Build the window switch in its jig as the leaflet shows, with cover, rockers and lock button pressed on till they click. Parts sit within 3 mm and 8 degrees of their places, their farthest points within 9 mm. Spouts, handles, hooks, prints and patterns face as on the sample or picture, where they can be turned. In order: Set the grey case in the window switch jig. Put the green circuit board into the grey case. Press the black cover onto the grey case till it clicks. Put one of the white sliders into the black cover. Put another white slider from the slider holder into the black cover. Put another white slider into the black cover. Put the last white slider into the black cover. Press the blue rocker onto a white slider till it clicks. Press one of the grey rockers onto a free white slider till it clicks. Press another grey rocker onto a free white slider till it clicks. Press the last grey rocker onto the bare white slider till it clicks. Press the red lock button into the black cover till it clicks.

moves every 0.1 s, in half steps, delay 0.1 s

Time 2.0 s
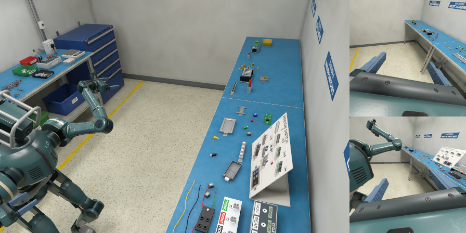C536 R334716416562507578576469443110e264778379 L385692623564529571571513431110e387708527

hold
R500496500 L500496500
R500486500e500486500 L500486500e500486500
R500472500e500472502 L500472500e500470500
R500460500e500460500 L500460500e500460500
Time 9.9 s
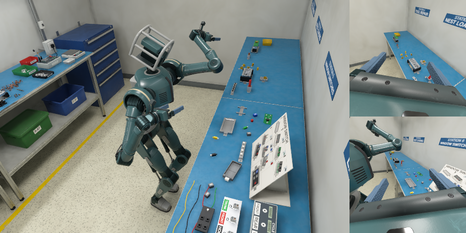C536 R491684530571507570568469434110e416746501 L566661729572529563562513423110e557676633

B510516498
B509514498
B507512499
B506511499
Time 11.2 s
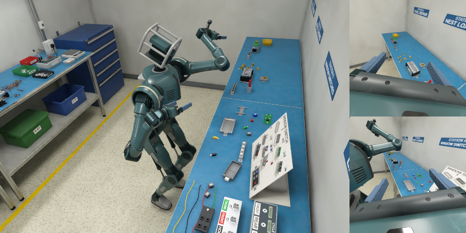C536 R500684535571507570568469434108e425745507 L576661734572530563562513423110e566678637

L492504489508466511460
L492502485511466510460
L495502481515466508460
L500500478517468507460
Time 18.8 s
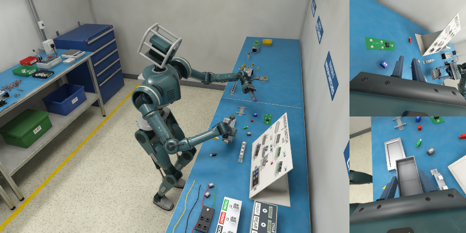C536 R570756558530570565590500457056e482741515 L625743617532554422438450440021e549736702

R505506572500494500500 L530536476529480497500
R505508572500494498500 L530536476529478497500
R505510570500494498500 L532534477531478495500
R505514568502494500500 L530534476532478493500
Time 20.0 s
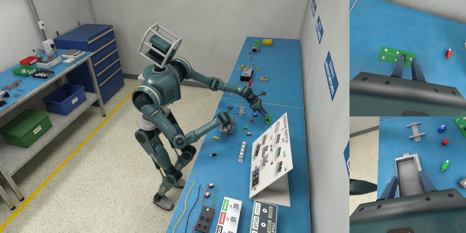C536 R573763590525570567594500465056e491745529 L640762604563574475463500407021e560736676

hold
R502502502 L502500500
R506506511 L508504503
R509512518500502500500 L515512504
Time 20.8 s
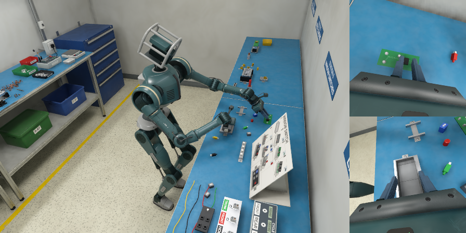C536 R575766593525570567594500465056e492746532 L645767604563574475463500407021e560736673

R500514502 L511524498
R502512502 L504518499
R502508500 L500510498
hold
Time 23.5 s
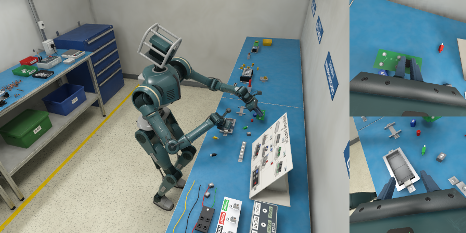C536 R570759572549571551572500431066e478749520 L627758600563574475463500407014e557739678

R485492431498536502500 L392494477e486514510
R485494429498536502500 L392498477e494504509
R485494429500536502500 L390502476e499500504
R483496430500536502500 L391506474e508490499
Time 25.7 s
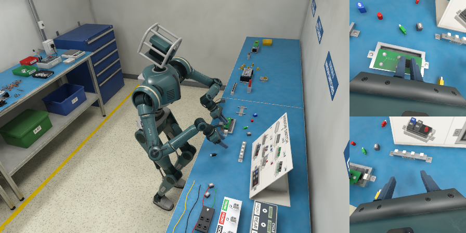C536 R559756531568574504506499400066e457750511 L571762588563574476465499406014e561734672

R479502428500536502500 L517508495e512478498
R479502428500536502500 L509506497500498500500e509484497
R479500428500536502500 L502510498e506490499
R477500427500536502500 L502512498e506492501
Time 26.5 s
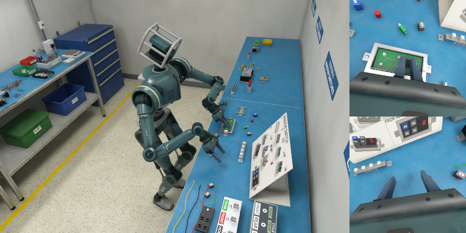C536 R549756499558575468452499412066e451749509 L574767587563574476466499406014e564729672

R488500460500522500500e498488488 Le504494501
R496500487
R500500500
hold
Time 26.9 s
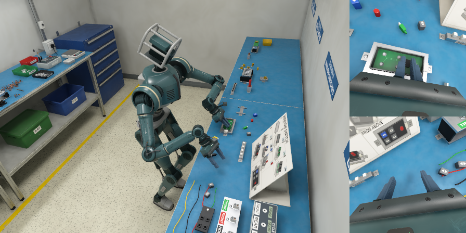C536 R547757492553575461441499419066e450748507 L574768587563574476465500406014e565728671

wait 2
R495496481502510502486e500488488 L500500500500500500510
R486492461502520502500e500474476 L500500500500500500505
R480488446502528500500e495462467 L500498500
R479490440502532500500e495456465 L500492500
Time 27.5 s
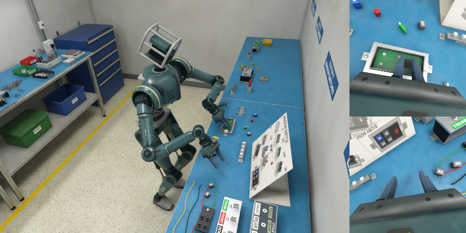C536 R545755486548576456433499425052e449743502 L574768587563574476465500406019e565728671

R478494436500534502500e498460471 L500476500
R476498433500534502500e500466478 L503462507500504500500e515466506
R476500435502534500500e498466477 L519458535500516500500e515440561
R476502435502534500500e500464478 L536462568500528500500e497434619
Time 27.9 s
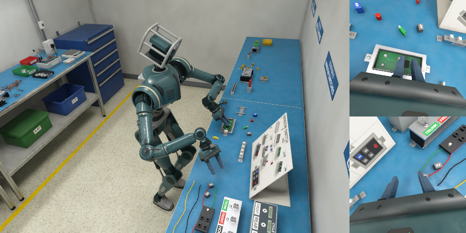C536 R539754472535576445416499445052e449735497 L575762589563574474463500407019e567721677

R476502437502534502500e503470482 L545478588500534502500e470444651
R476504437502534502500e506472485 L544494590500534500500e448456648
R476506435500534500500e507468483 L537502575498530500500
R476508435500534500500e510472487 L526508555498522500500
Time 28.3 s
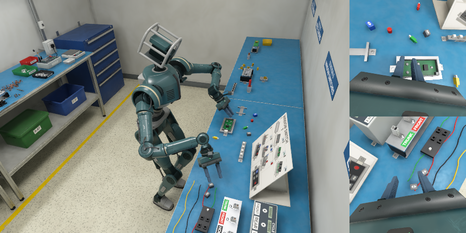C536 R534755458519577439405499469052e450728493 L584758607555574460441500419019e558710707

R474508437502534500500e514476490 L514506529500512500500
R475510439502534500500e517478493
R475510439502534500500e519478493
R477512440502534500500e525480496
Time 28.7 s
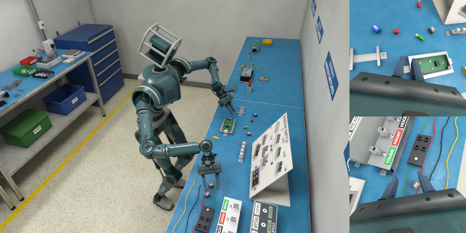C536 R528757444502578437400499495052e454722491 L587759612551574456435499424019e555708712

R477514440500534500500e529482498
R477516442500534500500e531476499
R477518444500534500500e536476500
R478520446502532498500e542482505
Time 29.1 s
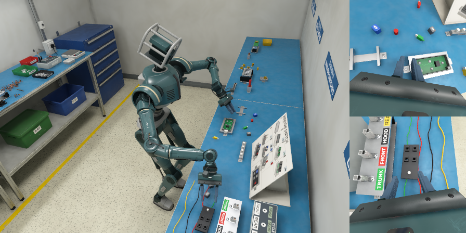C536 R522760431486578439402499521052e461718491 L587759612551574456435499424019e555708711

R481520454502528498500e540484506 L502500500
R485516467500520500500
R493508483500510500500
hold
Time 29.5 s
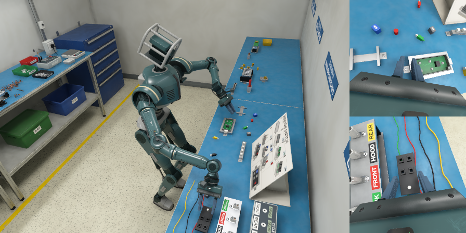C536 R518764422475579444408499539052e468715492 L587759612551574456435499424019e555708711

hold
hold
R496508487498500502500
R494514475e516488503
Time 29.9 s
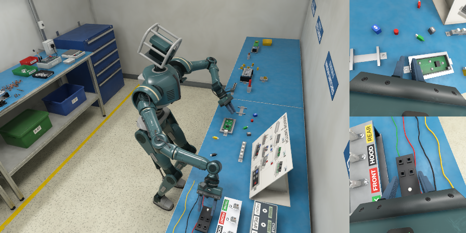C536 R518764421475579444408499540052e469716492 L587759612551574456435499424019e555708711

R496516475498500500500
R495514483
R495514491
R499508494
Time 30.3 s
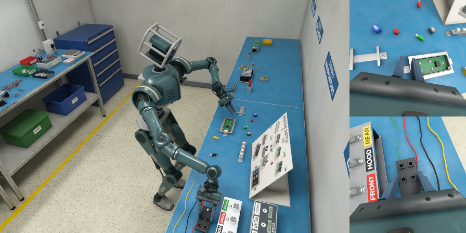C536 R517768417475578443408499540052e471714493 L587759612551574456435499424019e555708711

R500504498
hold
hold
hold
R500500500500500500476
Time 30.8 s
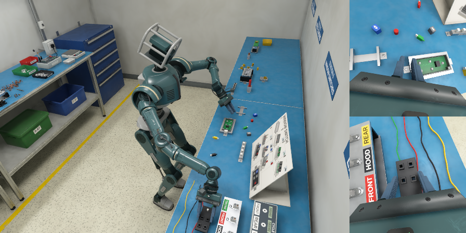C536 R517768416475578443408499540052e471715493 L587759612551574456435499424019e555708711

hold
hold
hold
hold
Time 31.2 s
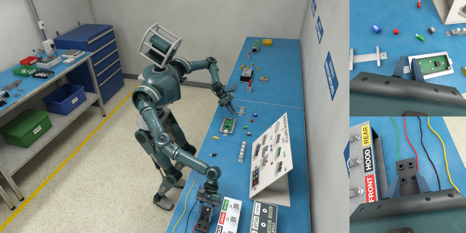C536 R517768416475578443408499540040e471715493 L587759612551574456435499424019e555708711

hold
R500486500
R500462500
R506452513500492500500
R518464539500476500500
R521476558500466500500
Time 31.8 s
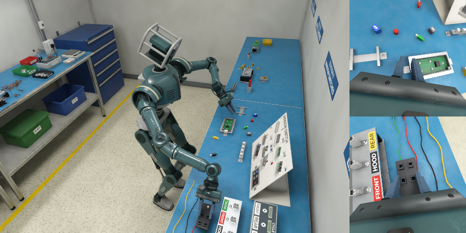C536 R518761419478578442406500535040e465712490 L587759612551574456435499424019e555708711

R522480564500464500500
R524480567502464500500
R526480567502464502500
R526482565502464500500
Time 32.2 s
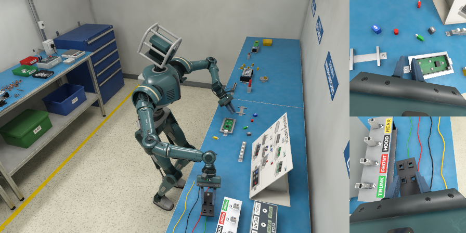C536 R523756433495578438400500508040e453712487 L587759612551574456435499424019e555708711

R526484565502462500500
R526484567500462500500
R527486569500464500500
R527490569500464500500
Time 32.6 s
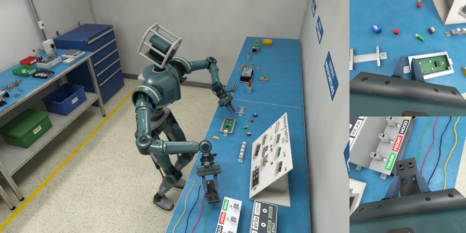C536 R529752447512578439402499480040e448711487 L587759612551574456435499424019e555708711

R526492567500464500500
R525494569502464500500
R525496571502464500500
R527498571500462500500
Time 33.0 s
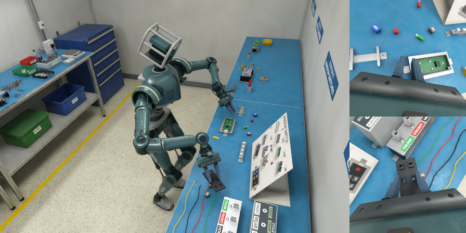C536 R536751462528579445411499454040e445710487 L587759612551574456435499424019e555708711

R525498569500462500500
R525498571500464500500
R525500573502464500500
R525502573502464500500
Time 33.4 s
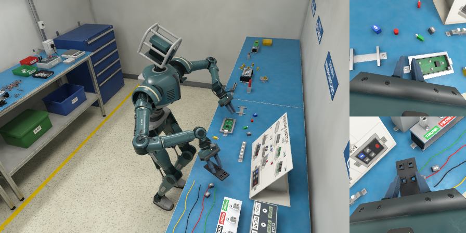C536 R542750478542579455428499431040e445711487 L587759612551574456435499424019e555708711

R525500571500464500500e506498499
R523500573500462500500
R523498573500462500500
R523500573502464500500
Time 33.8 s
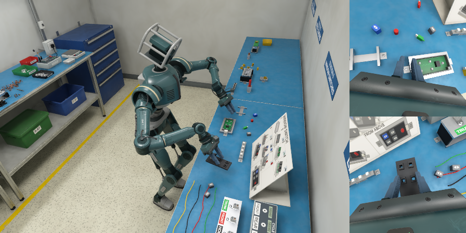C536 R547751494553579469451498413040e448711487 L587759612551574456435499424019e555708711

R523500573502464498500
R523498573500464498500
R523498574500464500500
R523498573500462500500
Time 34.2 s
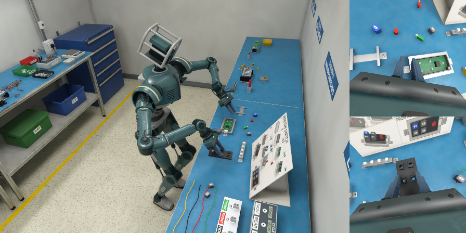C536 R552751510559579485476499403040e452713488 L587759612551574456435499424019e555708711

R523500573500462500500
R521500574502464500500e532500505
R519500574502464500500
R519500572500464500500
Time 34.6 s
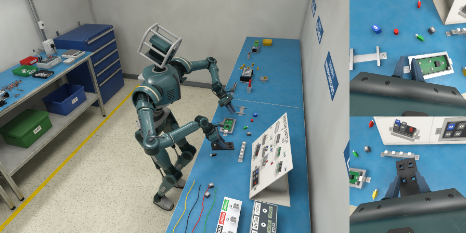C536 R558751526561579502505499400040e459714489 L587759612551574456435499424019e555708711

R519500574500464500500
R519502572500464500500
R519504572500464500500
R519504574500462498500
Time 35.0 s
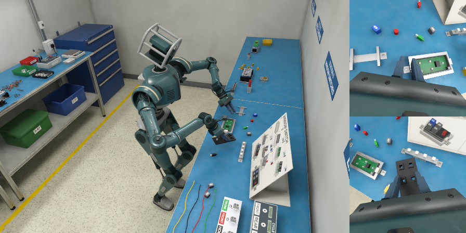C536 R562751542557580519532499405040e469716492 L587759612551574456435499424019e555708711

R519506572500462498500
R517508570500464500500
R517510572502464500500
R517512572502464500500
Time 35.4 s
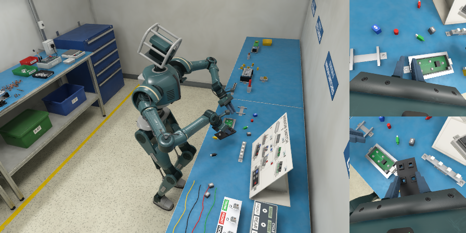C536 R566753558550580534558499418040e479718498 L587759612551574456435499424019e555708711

R515514569500464500500
R515514569500464500500
R515516569500464500500
R515516569500464500500
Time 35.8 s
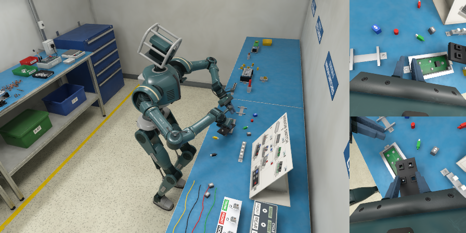C536 R570756574538580547578500437040e490720506 L587759612551574456435499424019e555708711

R516516567500464498500
R513514559500466498500
R511512548500474500500
R507508532500484500500
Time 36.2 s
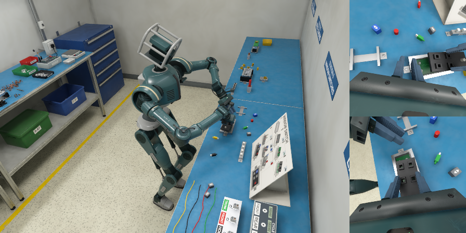C536 R573760588524580556592500460040e499722516 L587759612551574456435499424019e555708711

hold
hold
hold
hold
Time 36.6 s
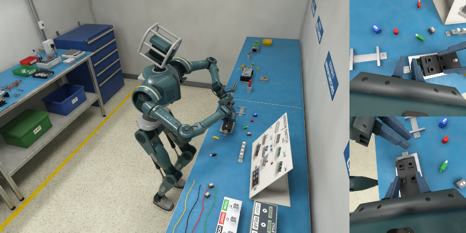C536 R574761590521580557593500464040e500722518 L587759612551574456435499424019e555708711

R504504513
R507506521
R507508519
R504508511
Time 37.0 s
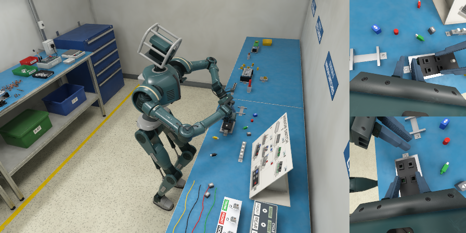C536 R575761593521580557593500464040e502722520 L587759612551574456435499424019e555708711

R501510504
R500514500
R500522500
R500530500
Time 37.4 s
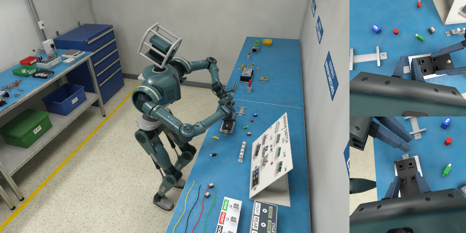C536 R576764594522579557593500464040e502724521 L587759612551574456435499424019e555708711

R498538500
R498546500
R498546500
R498542500
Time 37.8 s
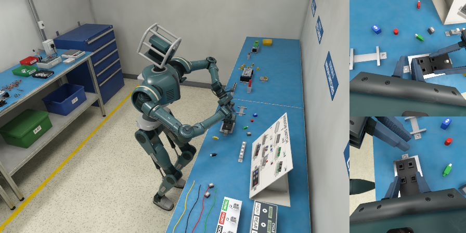C536 R576765594523578559593499464040e501725521 L587759612551574456435499424019e555708711

R498526500
R498510500
R498506500
hold
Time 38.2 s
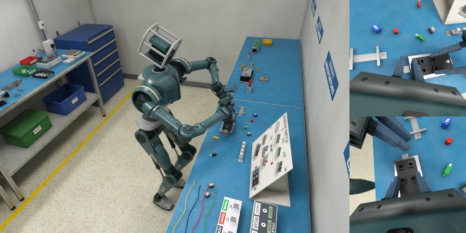C536 R576765594522579557593500464040e501724521 L587759612551574456435499424019e555708711

hold
hold
R500504500498500502510
R500504500498500502506
